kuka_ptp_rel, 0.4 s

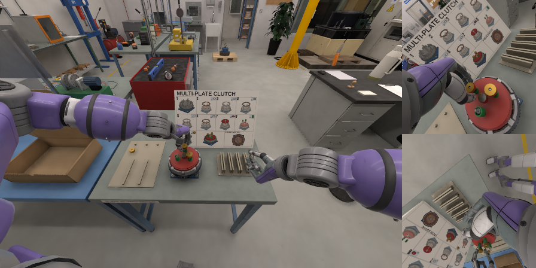R joints 89 57 -108 128 49 -44 -125, 410 -91 1021, 75 57 -33, -36 -6 -93, 14, tips 14 23 124, 24 50 125, 7 52 125, -10 43 56. L joints 96 57 -115 116 40 -48 71, 442 186 981, -1 0 -100, -98 21 1, 27, tips 15 -26 124, 23 -68 125, 6 -68 125, -10 -40 66. Torso joints 539. Base. Head 14 45. Camera 83 20 1437, 69 17 -70, 24 -97 0

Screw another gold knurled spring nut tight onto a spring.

R: PTP_REL {A1 0.17, A2 0.07, A3 0.12, A4 0.31, A5 -0.13, A6 -0.25, A7 0.18}
R: GRIP(13.6)
L: PTP_REL {A1 -6.27, A2 -13.29, A3 8.90, A4 -3.76, A5 4.78, A6 -37.56, A7 41.94}
L: GRIP(26.9)
